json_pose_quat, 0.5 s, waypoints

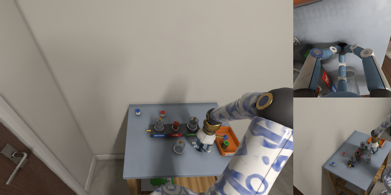R 425 -163 31, -1 1 -100, -74 67 1, 10, tips 0 -12 145, 12 7 146, -12 7 145. Base. Camera 25 148 749, 76 -2 -66, -3 -100 0
{"arm": {"position": [0.425, -0.163, 0.031], "rotation": [0.002, 0.408, -0.913, -0.005], "gripper": 0.010, "thumb": [0.000, -0.012, 0.145], "index": [0.012, 0.007, 0.146], "middle": [-0.012, 0.007, 0.145]}, "base": [0.000, 0.000, 0.000]}

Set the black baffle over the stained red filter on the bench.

{"arm": {"position": [0.425, -0.163, 0.019], "rotation": [0.002, 0.400, -0.917, -0.005], "gripper": 0.013, "thumb": [-0.001, 0.008, 0.133], "index": [-0.016, -0.008, 0.124], "middle": [0.015, -0.008, 0.125]}}
